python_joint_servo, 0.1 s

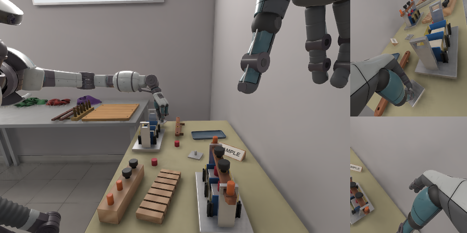R joints 23 110 19 91 105 -64 8, 680 -611 430, 0 0 -100, 100 0 0, 119, tips 21 -14 152, 30 130 154, 6 130 155. L joints 100 57 -74 85 107 -63 -52, 781 310 59, 0 0 -100, -32 95 0, 0, tips 21 -43 153, 25 -70 155, 8 -54 84. Torso joints 405. Base. Camera 446 -784 461, 35 88 -32, 93 -37 -2
right.servo_j([0.404, 1.921, 0.332, 1.591, 1.840, -1.123, 0.146])
right.gripper.move(0.119)
right.move_thumb(0.021, -0.014, 0.152)
right.move_index(0.030, 0.130, 0.154)
right.move_middle(0.006, 0.130, 0.155)
left.servo_j([1.742, 0.996, -1.283, 1.491, 1.876, -1.105, -0.903])
left.gripper.move(0.000)
left.move_thumb(0.021, -0.043, 0.153)
left.move_index(0.025, -0.070, 0.155)
left.move_middle(0.008, -0.054, 0.084)
torso.move(0.405)
base.move(0.000, 0.000, 0.000)

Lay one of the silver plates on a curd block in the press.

right.servo_j([0.405, 1.920, 0.332, 1.592, 1.840, -1.123, 0.145])
left.servo_j([1.800, 1.005, -1.261, 1.510, 1.885, -1.169, -0.857])
left.move_thumb(0.023, -0.055, 0.149)
left.move_index(0.027, -0.057, 0.150)
left.move_middle(0.008, -0.054, 0.080)
